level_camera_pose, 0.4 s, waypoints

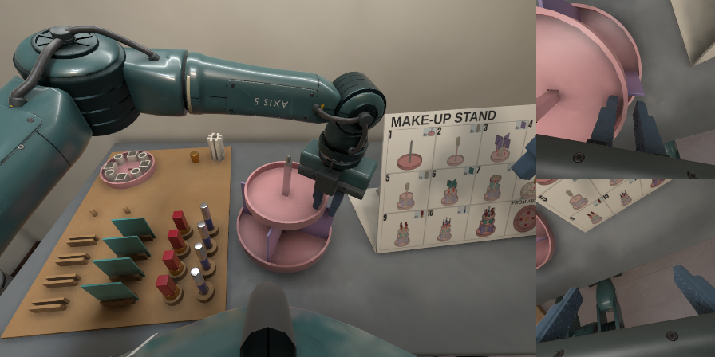R 351 179 191, 1 100 -1, 99 -1 -16, 110. L 109 355 286, 0 100 0, 84 1 -54, 21. Base. Camera 498, 0 70 71, 100 0 0
R588545298501600499599499484110 L527589322500600500584501446021 B500500500

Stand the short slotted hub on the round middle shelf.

L527582322499600500585501448021
